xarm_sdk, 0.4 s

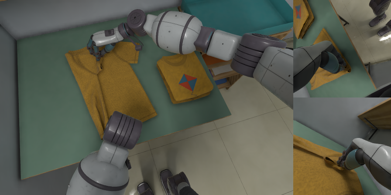R 746 39 43, 9 47 -88, 24 85 47, 0, tips 18 54 153, 34 54 152, 6 66 155. L 383 106 37, 29 63 -72, -19 77 61, 0, tips 17 -51 153, 30 -61 154, 6 -60 154. Base. Camera 212 43 721, 34 -17 -93, -42 -91 2
right.set_servo_cartesian([746.3, 39.2, 42.7, 151.7, -2.2, 165.3])
right.set_gripper_position(0)
right.move_thumb(18.1, 54.3, 152.6)
right.move_index(34.0, 54.3, 152.2)
right.move_middle(6.0, 66.3, 155.3)
left.set_servo_cartesian([383.0, 105.7, 36.9, 139.8, 20.2, 177.8])
left.set_gripper_position(0)
left.move_thumb(17.1, -51.1, 152.8)
left.move_index(29.6, -61.1, 154.4)
left.move_middle(6.0, -60.5, 154.4)
base.move(0.0, 0.0, 0.0)

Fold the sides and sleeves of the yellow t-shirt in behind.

right.set_servo_cartesian([737.4, 60.7, 57.0, 154.0, -1.5, 163.9])
right.set_gripper_position(2)
right.move_thumb(24.2, 79.2, 141.6)
right.move_index(29.1, 45.2, 147.9)
right.move_middle(6.8, 54.7, 150.0)
left.set_servo_cartesian([382.0, 113.9, 48.4, 142.9, 19.4, 180.4])
left.move_thumb(24.0, -77.2, 142.1)
left.move_index(28.4, -42.5, 146.5)
left.move_middle(6.6, -51.5, 149.7)
base.move(0.1, 0.1, 0.0)
